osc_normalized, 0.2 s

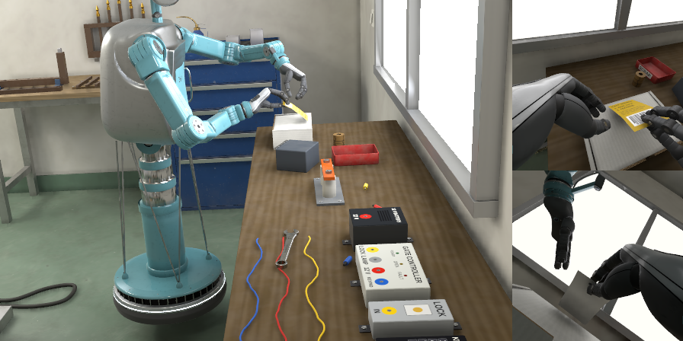R 522 4 147, 89 25 -38, 37 9 92, 0, tips 15 42 125, 21 55 125, 4 53 126. L 559 86 160, -15 -61 -78, -99 2 17, 15, tips 15 -32 124, 21 -61 126, 4 -61 125. Base. Camera 568 -2427 713, -7 94 -32, 100 5 -6

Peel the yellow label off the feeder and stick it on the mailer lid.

[-0.016, 0.005, -0.086, -0.012, 0.011, 0.010, 1.00, 0.000, 0.000, 0.000, 0.000, 0.000, 0.000, 0.000, 0.000, 0.000, 0.022, -0.039, -0.034, 0.000, 0.000, 0.000, 0.69, 0.000, 0.000, 0.000, 0.000, 0.000, 0.000, 0.000, 0.000, 0.000, 0.000, 0.000, 0.000]
